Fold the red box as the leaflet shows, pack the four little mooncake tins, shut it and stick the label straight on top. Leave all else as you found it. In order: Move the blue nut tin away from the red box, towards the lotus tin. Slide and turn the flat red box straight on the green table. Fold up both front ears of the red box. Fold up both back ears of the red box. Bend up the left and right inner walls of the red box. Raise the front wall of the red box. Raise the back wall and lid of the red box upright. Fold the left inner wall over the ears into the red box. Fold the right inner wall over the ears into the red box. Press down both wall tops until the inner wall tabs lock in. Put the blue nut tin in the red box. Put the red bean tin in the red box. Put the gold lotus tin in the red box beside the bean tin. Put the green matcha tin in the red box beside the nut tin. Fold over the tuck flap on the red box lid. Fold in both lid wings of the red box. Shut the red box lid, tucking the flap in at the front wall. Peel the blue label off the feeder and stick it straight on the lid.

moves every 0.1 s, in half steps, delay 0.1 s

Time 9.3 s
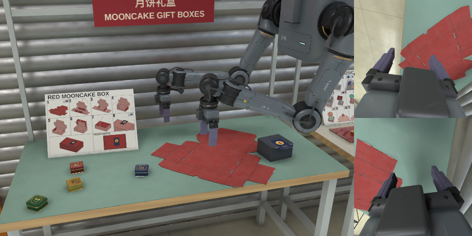C523 R485670659500600500475500597094e576616655 L532648549500600500475500597094e617620538

hold
R500496500 L500496500
R500484500e500484500 L500484500e500484500
R500470500e500466500 L500468500e500466500
R498458499e500458500 L497456501e500458500
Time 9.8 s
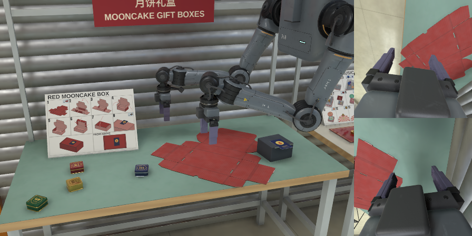C523 R486667659500600500475500597094e576615655 L532645549500600500475500597094e617619538

R500448500e500460500 L500450500e497458501
R500452500e500460500 L500454500e497460501
R500458500e500460500 L500458500e500460500
R500462500e500460500 L500460500e500460500
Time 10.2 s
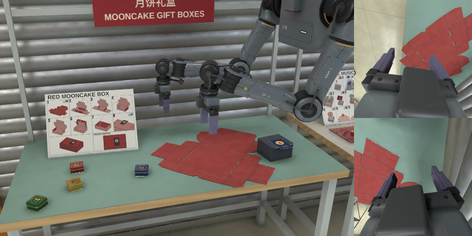C523 R485657659500600500475500597094e576606655 L532635549500600500475500597094e617610538

R500460500e500460500 L500460500e500460500
R500460500e500460500 L500460500e500460500
R500462500e500460500 L500462500e500460500
R500462500e500460500 L500464500e500460500
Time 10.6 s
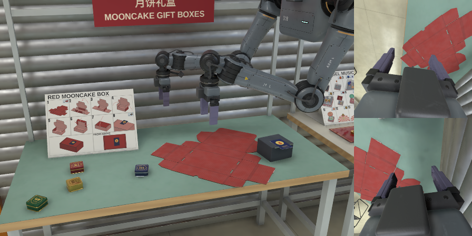C523 R485648659500600500475500597094e576597655 L532626549500600500475500597094e617601538

R500468500e500460500 L500468500e503460499
R500480500e500466500 L500480500e503468499
hold
hold
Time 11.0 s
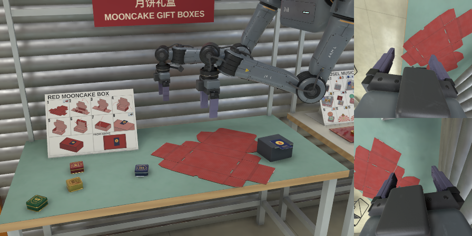C523 R485642659500600500475500597094e576588655 L532620549500600500475500597094e617593538

hold
hold
hold
R550514485500504500460 L510530478501510503490
R599530469500506500460 L519564453500520507500
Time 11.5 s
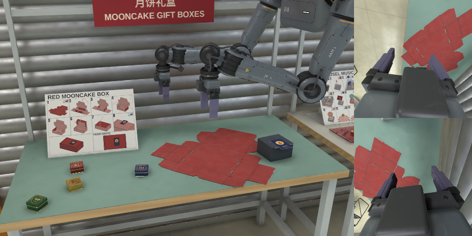C523 R485642659500600500475500597094e576588655 L532620549500600500475500597094e618592538

R626544461500506500460 L532580440500524507500
R620540464500508500500 L526576443501524510500
R613534467500508500460 L518574447501524510500
R614536465498506499460 L522574445499524509500
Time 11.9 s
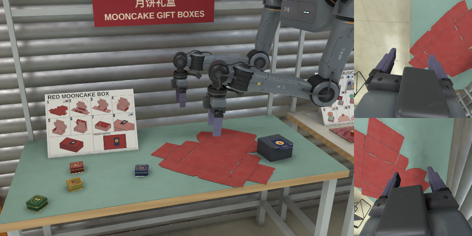C523 R509650652499600500480500598067e600596653 L537636538494600501492498600084e629595536

R614538465499506497460 L525574444501524510500
R614538465501508498460 L524574446501524510500
R613536467500508500460 L521574447499524509500
R614536465500506500467 L522574445499524509500
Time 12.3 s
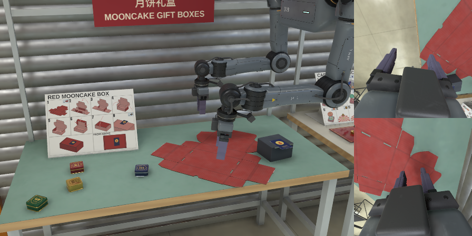C523 R535658644500600500486500599033e624596655 L542652526488599504511498599084e638596537

R615538463498506499500 L523574443501524510500e514500483
R614538465498508499500 L524574446502524508500
R614536465500508500500 L524574446500524507500
R606534469500506500500e560468532 L520568451499522509500
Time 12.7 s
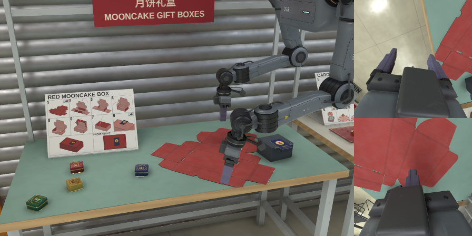C523 R560666636500600500491500600000e644590661 L547669514483598507530499595084e640596533

R565520481e536482511 L514540471501512506500
R520506492 L505512489
hold
L496498502
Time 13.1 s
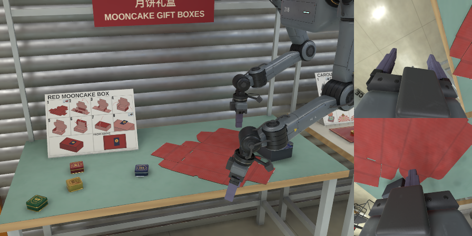C523 R575671632500600500494500600000e653586666 L550679507480597509539500592084e641597529

R503500499
hold
B500501498
B502504492
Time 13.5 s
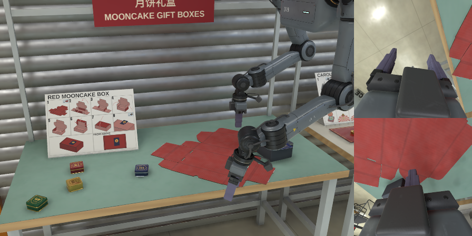C523 R575671632500600500494500600000e653586665 L550679507480597509539500592084e641597529

B504509483
B506514474
B508519466
B510523458
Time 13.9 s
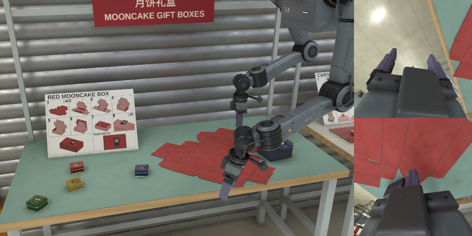C523 R576671631500600500499500600000e656586661 L545679508480597510544500590084e637597525

B512526450
R498500499 B514529443
B516533438
B517536433
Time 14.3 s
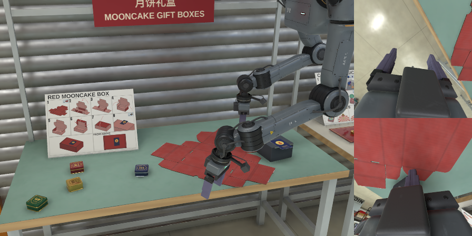C523 R580671628500600500514500599000e663586645 L530679510482597513557500582084e623597513

B518538428
B519539424
B520540422
B521541421
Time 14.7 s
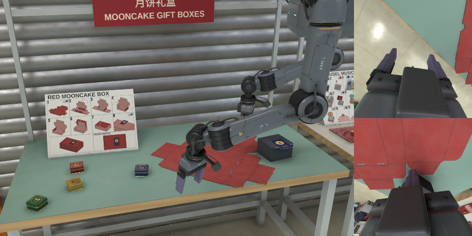C523 R584671622500600500535500594000e668586620 L510679518485598516573500568084e601597501

B521542421
B521542420
B520540422
B519539425
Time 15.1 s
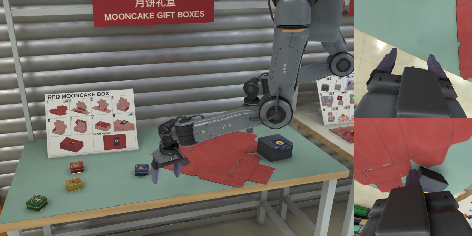C523 R586671614500600500557500582000e668586592 L489679532490598520588500548084e573597493

B518537429
B517535433
B516532438
B514529444
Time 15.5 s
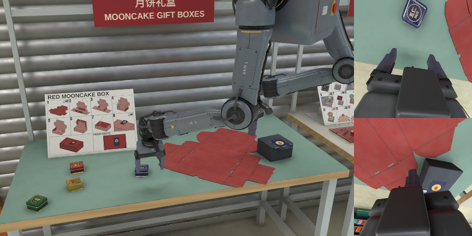C523 R587671607500600500574500568000e662586568 L474679549494598521596500527084e547597492

B512526451
B510522458
B508518466
B505514475
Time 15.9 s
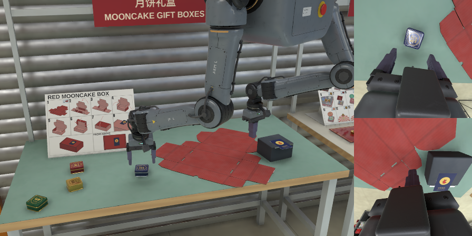C523 R586671603500600500583500555000e654586552 L465679562498598522599500512084e529597494

B503508484
B501502492
hold
hold
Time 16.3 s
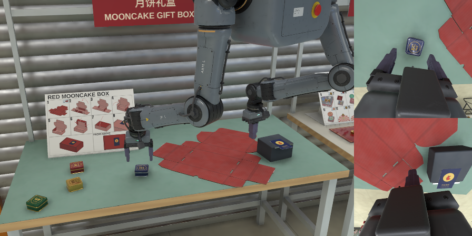C523 R586671601500600500586500550000e651586546 L463679567499598522600500506084e524597496

hold
hold
hold
L501532513500502500500
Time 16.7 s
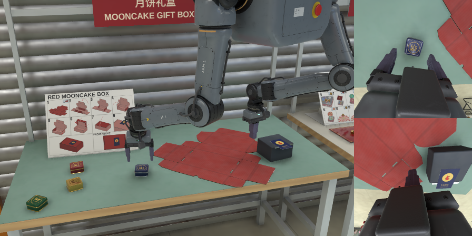C523 R587671601500600500586500550000e652586547 L464679568499597522600500506084e524597496

L502560523500504500500
L499560516
L499548504
L501540498
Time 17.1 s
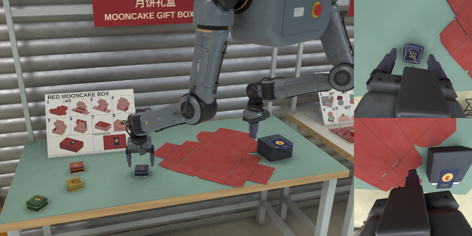C523 R587671601500600500586500550000e652586547 L464688571499597522600500505084e518596499

L501530498
L500516500
hold
hold
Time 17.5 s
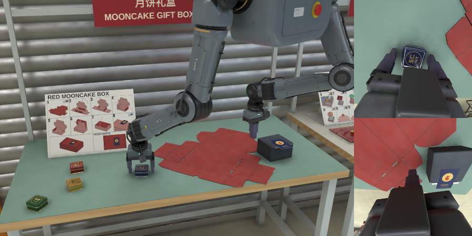C523 R587671601500600500586500550000e652586547 L464695571499597522600500505084e515595501

hold
L500500500500502500460
L500500500500502500460
L500498500500500500460
L500498500500500500460
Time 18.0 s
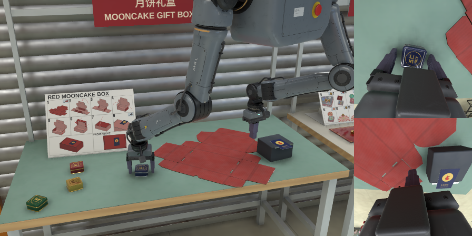C523 R587671601500600500586500550000e652586547 L464695571499597522600500504079e515595501

L500500500500500500460
L500502500500500500490
L494484498500500500490
L487456494500500500490
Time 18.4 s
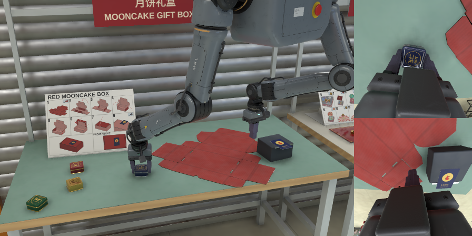C523 R587671601500600500586500550000e652586547 L464695571499597522600500504057e515595501

L467452485
L440474475
L420492469
L414498467
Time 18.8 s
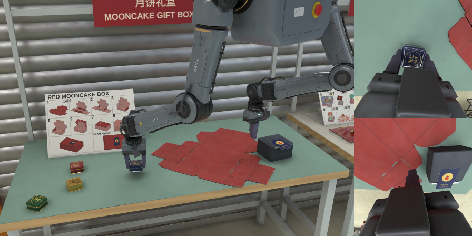C523 R587671601500600500586500550000e652586546 L457687567499598522600500504057e514595499

L415498466
L416498464
L424510469
L441528478
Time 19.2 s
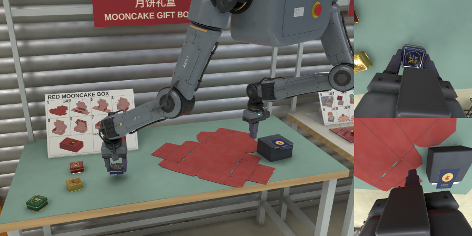C523 R587671601500600500586500550000e652586546 L438687560500597522600500504057e500591502

L466534487
L487528494
L499520497
L501514498
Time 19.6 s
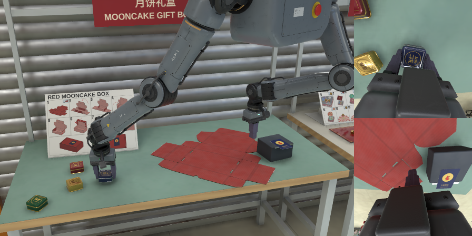C523 R587671601500600500586500550000e652586546 L429693556500597523600500504057e488585507

hold
L498502499
L501502498
hold
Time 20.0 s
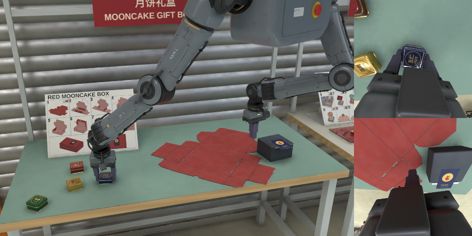C523 R587671601500600500586500550000e652586547 L429695556499597522600500504057e487584509

hold
L503502499500500500521
hold
hold
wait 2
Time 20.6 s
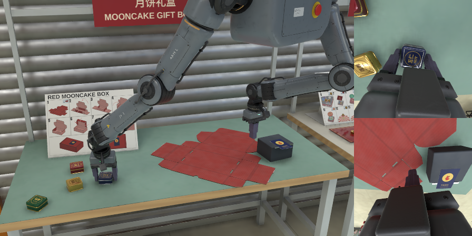C523 R587671601500600500586500550000e651586547 L429695556500597522600500504074e487584508

hold
L501482503
L507448507
L521432512497500501500e550530454
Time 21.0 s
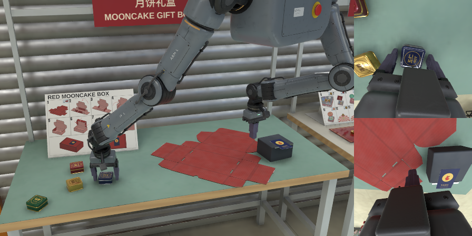C523 R587671601500600500586500550000e652586547 L429694557499597522600500504078e488585507

L554454531496498499500
L585482553494498498500
L601498564493498500500
L591500558493498500500
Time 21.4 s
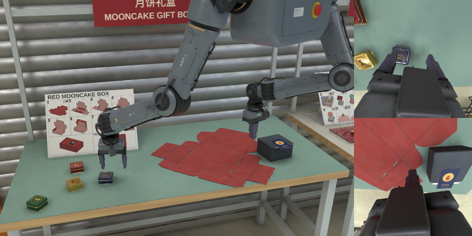C523 R587671601500600500586500550000e652586547 L440684563499598519600500505078e501591501

L553500532
hold
hold
hold
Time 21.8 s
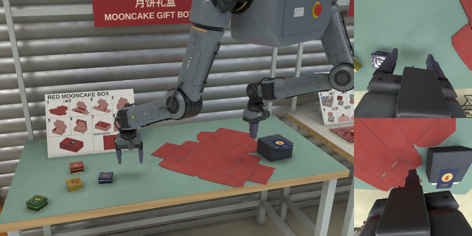C523 R587671601500600500586500550000e652586547 L453684571499599516600500506078e508594502

R502512511 L547504531496498499460
R501526520 L591506558493498500460
R502534518 L611508571491498499460
R500538507 L607508566491496499500
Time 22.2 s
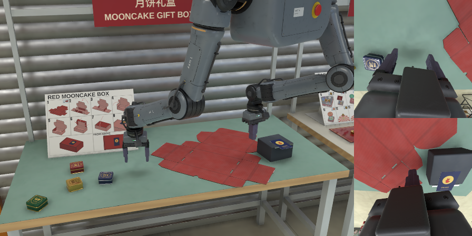C523 R587673603500600500586500550000e649587546 L462684577499599513600500507078e511594504

R498542499 L605506566491496499500
R500542500 L607508566491498499460
R502540501 L607508566491498499460
R500540500 L601510564491498499460
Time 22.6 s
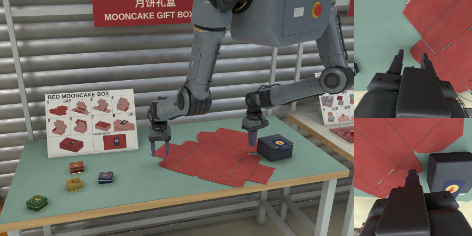C523 R587683604500600500586500550000e644588546 L486686592499600506600500509041e517594512

R498542499 L590526557494498498500
R500542500 L570540543496498499500
R500536500 L540538524
R500528500 L512528508
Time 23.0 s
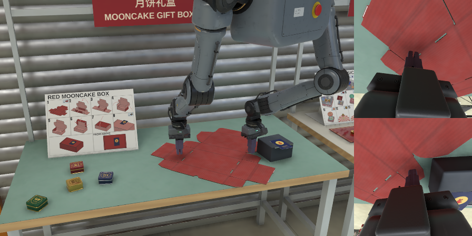C523 R587692604500600500586500550000e640590548 L506692604500600500599500511000e521590528

R498522499 L499524497
R498518499 L498518499
R500510500 L500510500
hold
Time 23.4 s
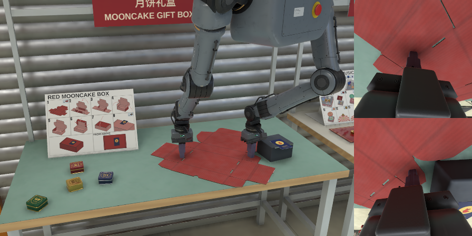C523 R587696604500600500586500550000e638591549 L507696605500600500599500511000e521587534

L500510500500500500500
hold
hold
R502508501 L500508500
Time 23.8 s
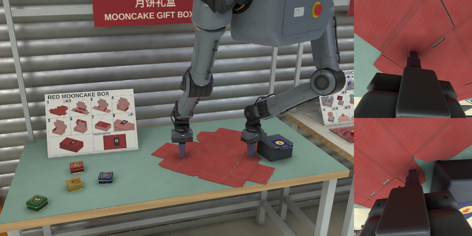C523 R587696604500600500586500550000e638591550 L507696605500600499599500511000e521587534

R500506500 L498506499
R491506506500496500500 L490504493503496499500
R480506513500492500500 L480504487502494501500
R465506520502490501500 L465506477499490502500
